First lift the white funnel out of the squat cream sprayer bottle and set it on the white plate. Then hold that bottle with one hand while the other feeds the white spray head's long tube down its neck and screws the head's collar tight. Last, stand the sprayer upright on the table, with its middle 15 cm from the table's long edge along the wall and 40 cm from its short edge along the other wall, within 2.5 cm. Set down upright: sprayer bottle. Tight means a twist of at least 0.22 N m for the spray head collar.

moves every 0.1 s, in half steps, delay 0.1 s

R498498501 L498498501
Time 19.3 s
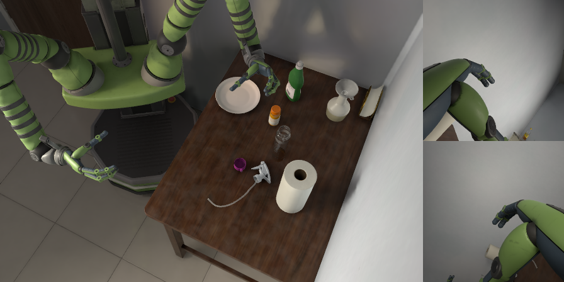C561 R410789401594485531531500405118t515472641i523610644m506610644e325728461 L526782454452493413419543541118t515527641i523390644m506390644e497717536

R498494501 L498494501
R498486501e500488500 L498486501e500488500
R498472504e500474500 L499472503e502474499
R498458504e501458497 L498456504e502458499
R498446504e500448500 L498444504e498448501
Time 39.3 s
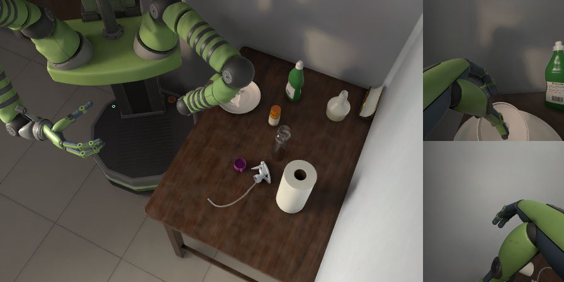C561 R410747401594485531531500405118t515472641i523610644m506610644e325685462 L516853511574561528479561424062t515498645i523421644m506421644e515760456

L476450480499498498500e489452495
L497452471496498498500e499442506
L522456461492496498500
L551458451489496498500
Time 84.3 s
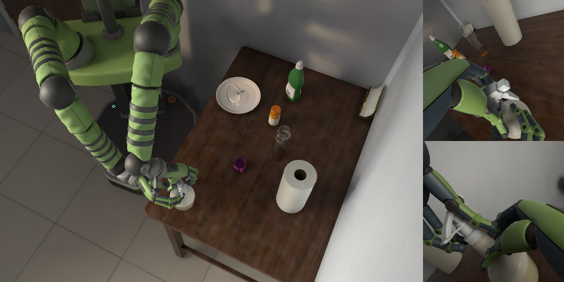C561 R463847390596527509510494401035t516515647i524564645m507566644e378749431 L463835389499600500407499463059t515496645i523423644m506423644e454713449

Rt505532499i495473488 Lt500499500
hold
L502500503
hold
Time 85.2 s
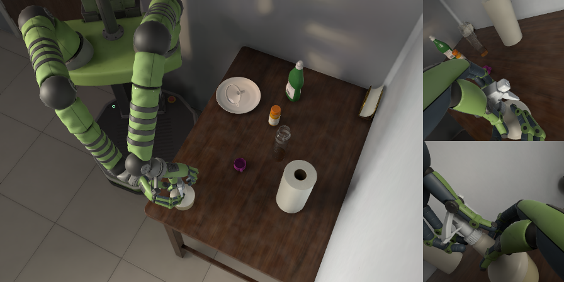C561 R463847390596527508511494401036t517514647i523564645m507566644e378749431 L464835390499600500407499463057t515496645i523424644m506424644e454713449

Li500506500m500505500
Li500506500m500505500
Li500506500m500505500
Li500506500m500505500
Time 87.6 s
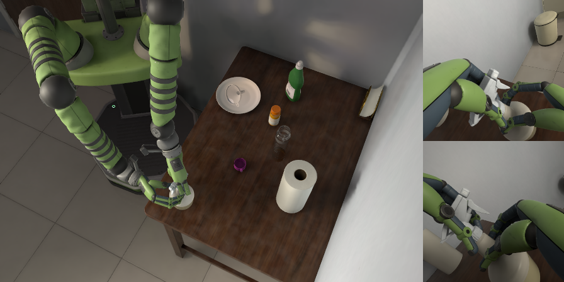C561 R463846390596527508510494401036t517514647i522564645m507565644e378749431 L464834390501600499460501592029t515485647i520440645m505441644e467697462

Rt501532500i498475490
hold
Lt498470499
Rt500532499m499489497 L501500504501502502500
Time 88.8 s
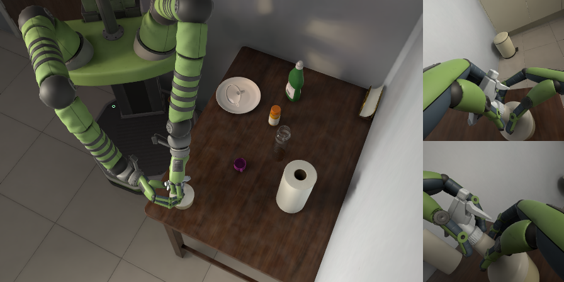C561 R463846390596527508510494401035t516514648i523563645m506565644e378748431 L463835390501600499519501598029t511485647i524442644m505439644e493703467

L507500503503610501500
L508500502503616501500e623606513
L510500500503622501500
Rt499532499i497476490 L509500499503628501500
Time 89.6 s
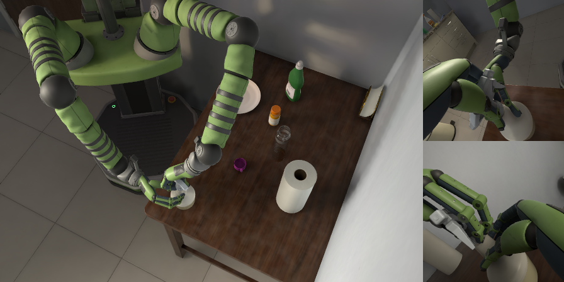C561 R463846390596527508510494401035t515515648i523564645m506565644e378748431 L464835390499600499600501499029t512485647i522442644m505439644e516734463

L501500497502630496500
L501500497501630494500
L498500497501630494500
L499500498499622496500t503470499
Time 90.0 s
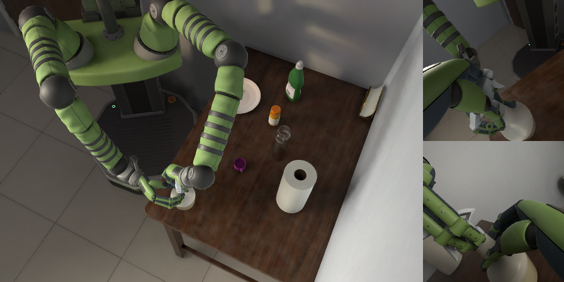C561 R463846389596527508510494401035t514515648i523564645m506565645e378748431 L464835390498600500572501431029t512485647i522442644m505439644e504744451

L499500498499608496500
L497500499499582496500
L497500499499556496500
L497500499498530497500
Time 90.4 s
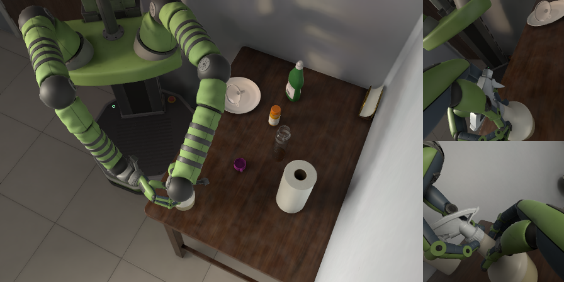C561 R463846390596527508510494401035t514515648i523563645m506565645e378748431 L464835390499600501521501402029t513485647i522442644m505440644e494746445

hold
hold
hold
L497500499496502498500t502478500i498517493m500511495
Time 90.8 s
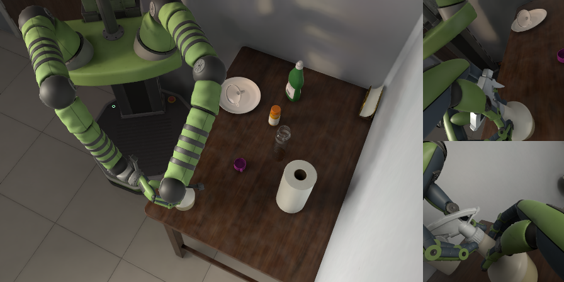C561 R463846390596527508510494401035t514515648i523563645m506565645e378748431 L464835390499600501513502401029t513485647i522442644m505440644e493746445

L494500499493504497500t501493500i500506498m500504498
Lt500501500i500499500m500499500
Rt503531498m500488495 L494500499496500498500t499501500m500499500
L497498499496486498500t499501500i499499500m500499500
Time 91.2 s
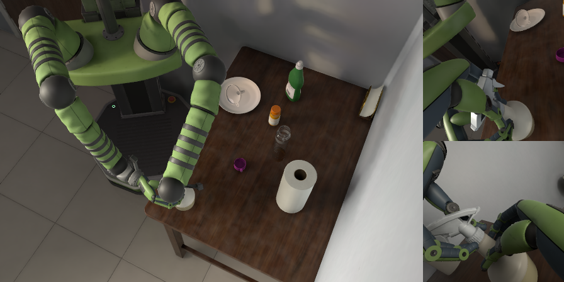C561 R463846389596527508510494401034t514515648i523564645m506565645e378748431 L464835389500600500511500401034t514487647i523439645m505438644e493745445

L497496499499470498500t499501500i499499500m500498500
L498490501499440498500t499505499i499494499m500493499
L498480504499416498500t500513498i500483499m501486499
L499456503499398498500t500516497i501480498m501486499
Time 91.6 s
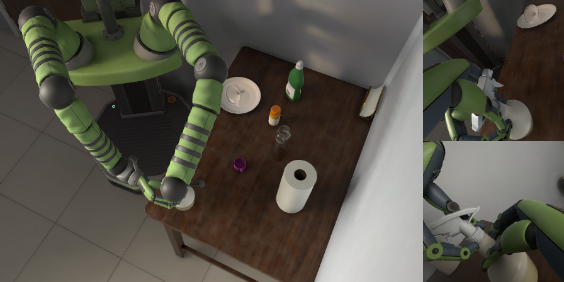C561 R462846390596527508510494401036t514514647i523564645m506566645e378748431 L464835389501600499532499405042t514491647i522435644m505433644e497744447

L499432503498390501500t501514497i501489499m501492500
L501408502498388504500t501503499i501499500
L502396506493388507500t501496500
L503404508486386515500t500493501
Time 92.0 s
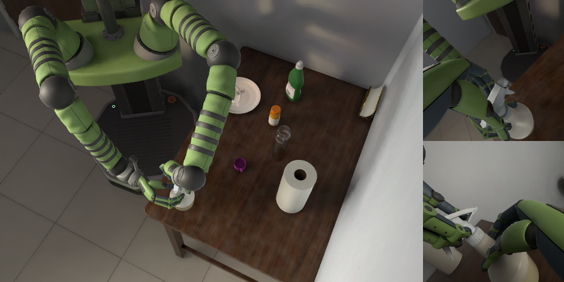C561 R463846390596527508510494401036t514514647i523564645m506566645e378748431 L464824389501600499581498442067t515504644i523421643m506422644e508732458

L502424511479382519500t500494501
L502452511477378523500
Rt503531500 L500472510479376526500t500498500
L498486508486372529500
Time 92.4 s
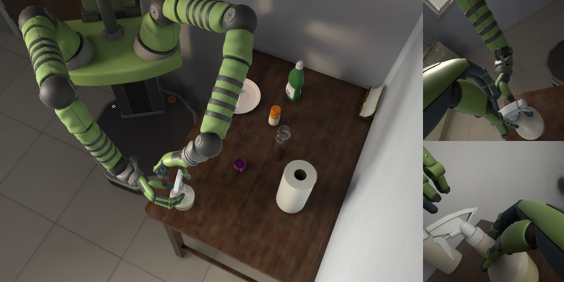C561 R463846390596527508510494401036t514514647i523564645m506566645e378749431 L464812389496599487600505506060t515497645i523422644m506422644e520715478

L500494507493370529500
L500498507500368529500
L499500506506368530500
L498500504507366532500
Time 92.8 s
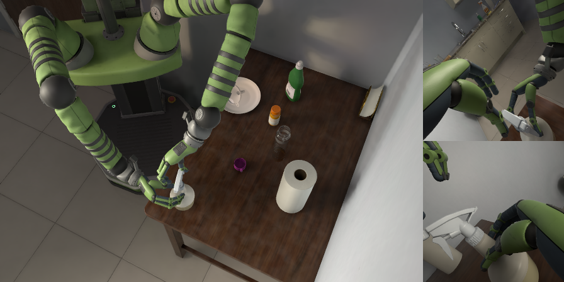C561 R463846390596527508510494401035t515515647i523564645m506566644e378749431 L464811390493598480567520572058t515495646i523422644m506422644e519705488

L498498504509366530500e432450479
L499498503509366528500
L501500504511368526500
L499500503513368525500e430492441
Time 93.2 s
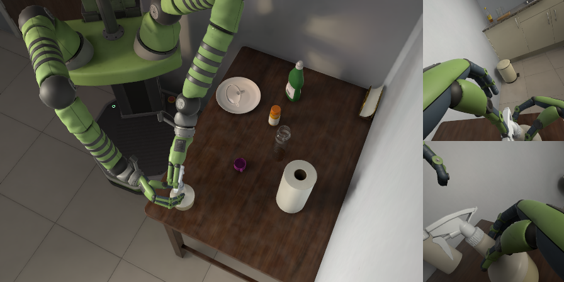C561 R463846390596527508510494401035t515515647i523564645m506566644e378749431 L464811389490597478493521598058t515495646i523422644m506422644e507698484

L497500502517366522500
Rt504531499 L496502501524366517500e431524421
L492506498530368511500
L489518498533376506500
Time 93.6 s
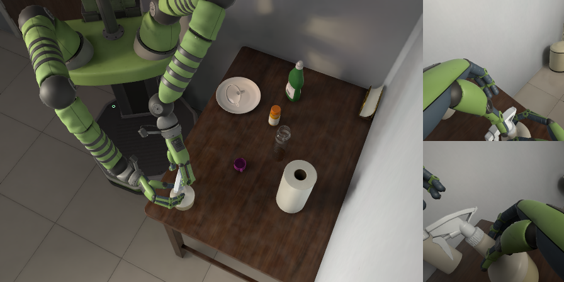C561 R463846390596527508510494401035t515514647i523564645m506566644e378749431 L464811389493598481424507565058t515495646i523422644m506422644e497700472

L489534498534388501500
L490558500529414500500
L493578500521440498500
L496590501511462498500
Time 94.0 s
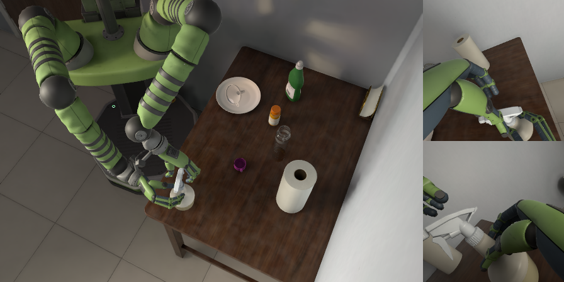C561 R463846390596527508510494401036t515514647i523564645m506566644e378749431 L464818389498600497401498510058t515495646i523422644m506422644e487711457

L497592499504476499500e488574450
L497576499500486500500
L498556501500492500500
L497530502
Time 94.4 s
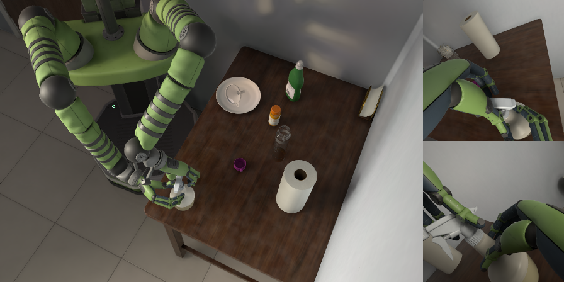C561 R463846390596527508510494401036t515514647i523564645m506566644e378749431 L463832389498600500400498495058t515495646i523422644m506422644e485721450

L498514504
hold
hold
Lt500501500
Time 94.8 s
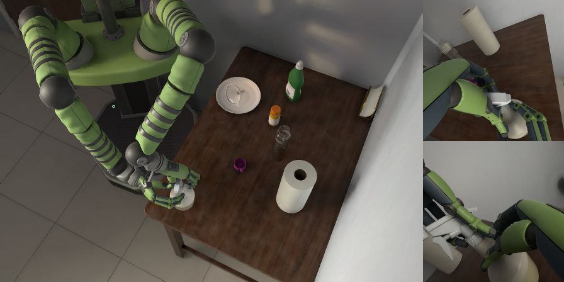C561 R463846390596527508510494401036t515514647i523564645m506566644e378749431 L463835390499600500400499494058t515495646i523422644m506422644e485723450

hold
Lt499500500i500505500m500505500
L500498500501498497500
Lt499500500i500505500m500505500
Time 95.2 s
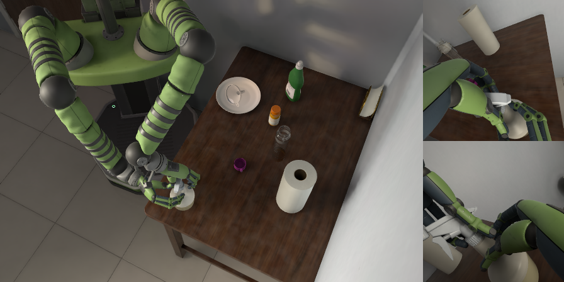C561 R463846390596527508510494401036t515514647i523564645m506566644e378749431 L463835390499600500400499494056t515496646i523425644m506425644e485723450

Lt501500500i500505500m500505500
Lt501500500i500505500m500505500
Li500505500m500505500
Li500505500m500505500
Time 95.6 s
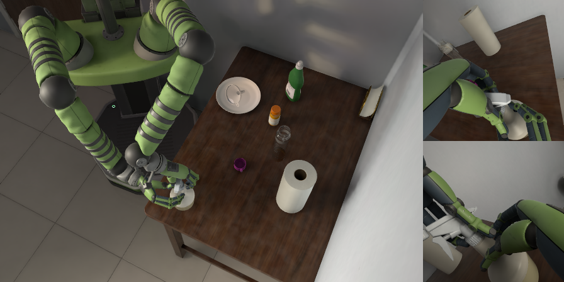C561 R463846390596527508510494401036t515514647i523564645m506566644e378749431 L463835389500600500400500493050t515496646i523431644m506431644e484723449

Li500505500m500505500
Li500505500m500505500
Li500505500m500505500
Li500505500m500505500
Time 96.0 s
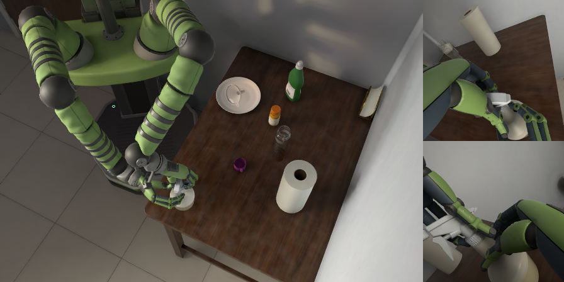C561 R463846390596527508510494401036t515514647i523564645m506566644e378749431 L464835389500600500400500493044t515496646i523437644m506437644e484723449

Lt500494501i500503499m500501499
L497498502500504500500t500479503i498510496m500505498
L497498502500514500500t501465502i497518492m500509495
L498498504500532500500t501465500i497522490m500512494
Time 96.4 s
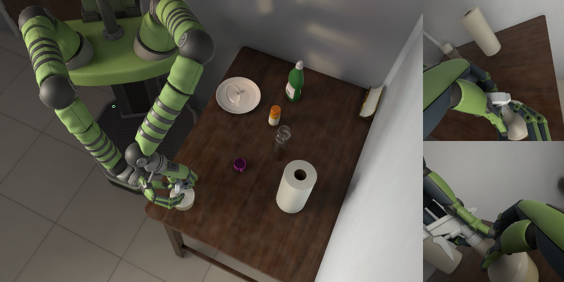C561 R463846390596527508510494401036t515514647i523564645m506565644e378749431 L464835389500600500400500494033t515487648i523439643m506438644e484723449

L499498503498558501500t501473499i497524490m499516494
L501498504499584503500t500481499i497520492m500514495
L501498504499606503500t501479499i496521492m500514495
L499498506499618503500t501473499i496522491m500515494e561460550
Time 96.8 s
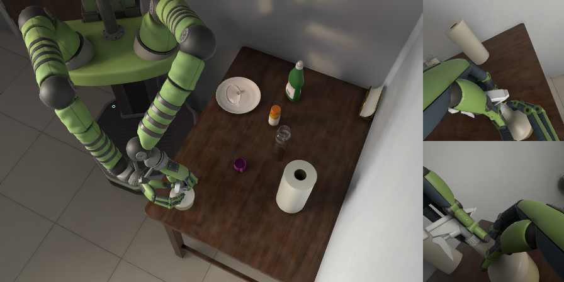C561 R463846390596527508510494401036t516514647i523564645m506565644e378749431 L464835389501600500404501528030t515485648i523441643m506439644e488717454

L499498506499624503500t501468499i497524490
L499500506499628503500
L499500506501628504500e572478560
L502500506502628503500i495522490m500516493
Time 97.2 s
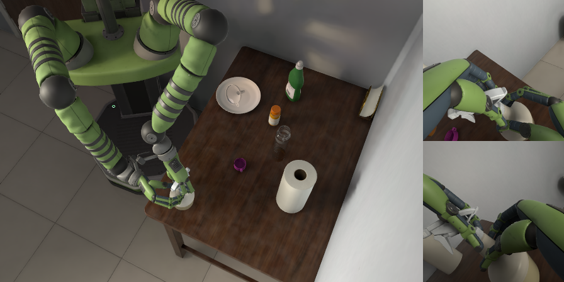C561 R463846390596527508510494401036t516514647i523564645m506565644e378749431 L464835389501600499446501584027t515483648i525443643m506439644e498712463

L502500506502628503500
L503500505501628502500
L503500505501628502500
L505500504501624502500
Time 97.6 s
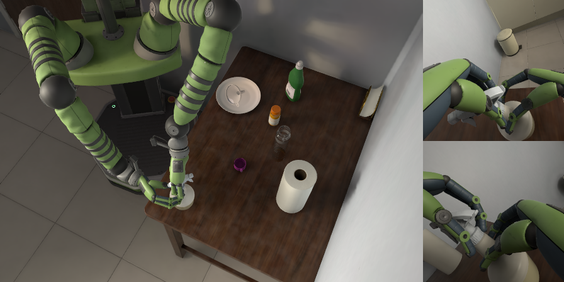C561 R463846390596527508510494401036t516514647i523564645m506565644e378749431 L464835390501600500516500599027t515483648i524442643m506439644e505709469

L504500502502614503500
L503500505502596503500
L503500505504572502500t496469498m500513494
L502500506503546501500
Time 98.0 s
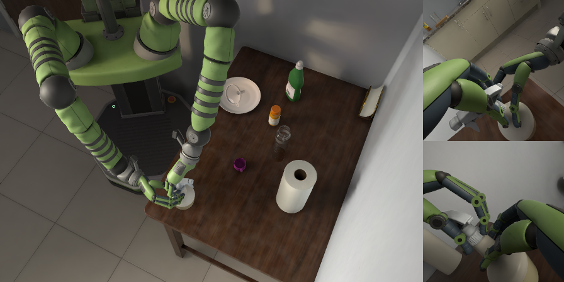C561 R463846390596527508510494401036t517514647i523564645m506565644e378749431 L464835389500600499571501570026t521483648i523442643m505442644e502709467

Rt500532499 L501500504t492470497
L499500503503512501500
hold
Lt491470498
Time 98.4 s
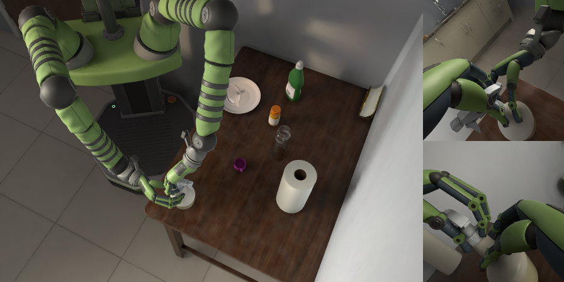C561 R463846390596527507509494401036t517514647i523564645m506565644e378748431 L464835390499600499580501560027t521483648i523441644m505441644e501710466

hold
Lt490471498
Rt499532499 L499502503503512498500e484504487
L499502503503526498500t489471498
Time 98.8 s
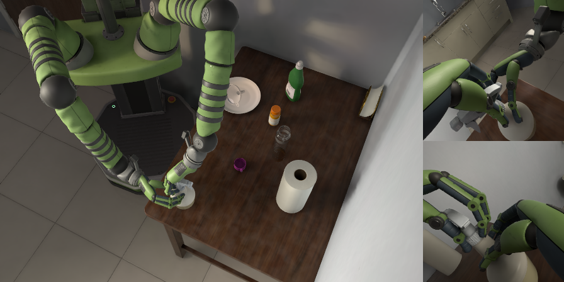C561 R463846390596527507509494401036t517514647i523564645m506565644e378748431 L464835390499600499581501559027t519483648i523441644m505441644e501710466

L499502503502536499500
L501502502502538499500
L502502503503530501500
Rt498532499 Lt488471497i497522490m501513494
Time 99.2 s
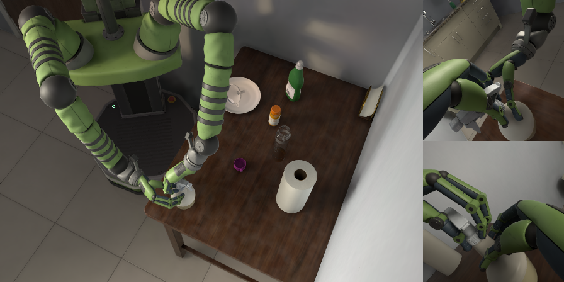C561 R463846390596527507509494401036t517513647i522564645m506565643e378748431 L464835389499600498590501544026t519482648i523441644m505441644e500712464

hold
Ri498477491m500490497
hold
L497502499503502498500i496520491
